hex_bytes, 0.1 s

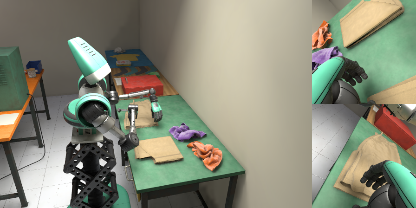R -187 962 1672, -3 100 9, -13 -9 99, 46, tips 15 16 124, 21 77 125, 4 77 125, -13 78 122, -28 80 109. L -3 969 1744, -3 100 7, -35 -7 93, 45, tips 15 -17 124, 21 -77 125, 4 -77 125, -12 -78 122, -28 -80 109. Base. Camera 1841, 0 43 90, 100 -1 0

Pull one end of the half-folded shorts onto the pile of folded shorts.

80C86186A7EA80479F86C8008008008008008008008008008008008008008008007F782D84580B7F485C87A800800800800800800800800800800800800800800800800800800
